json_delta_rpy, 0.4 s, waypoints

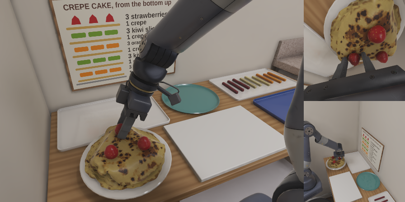R 458 59 105, 22 36 -91, -85 53 1, 40. Base. Camera 107 256 437, 64 -55 -53, -65 -76 -1

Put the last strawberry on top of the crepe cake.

{"arm": {"position": {"x": 0.4, "y": -1.0, "z": -0.4}, "grip": 0.40}, "base": {"forward": 0.1, "left": -0.1, "turn_left": 0.0}}
